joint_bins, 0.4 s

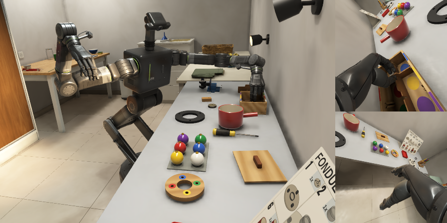R joints 130 108 -55 107 101 -115 2, 225 -536 1081, 0 0 -100, 100 0 0, 96, tips 15 -12 123, 21 106 124, 4 106 125, -13 107 122, -28 104 102. L joints 93 37 -74 60 107 -65 -46, 666 202 851, 5 -6 -100, -46 89 -7, 9, tips 15 -34 124, 24 -59 126, 7 -58 126, -10 -43 56, -22 -42 51. Torso joints 170. Base. Camera 1262 -1108 1316, -65 67 -35, 73 68 -5

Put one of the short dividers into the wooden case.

128 128 128 128 128 128 128 255 128 128 128 128 128 128 128 128 128 128 128 128 128 128 128 136 127 130 127 127 120 133 31 128 127 128 128 128 128 128 127 128 128 128 130 128 129 129 128 128 128 128
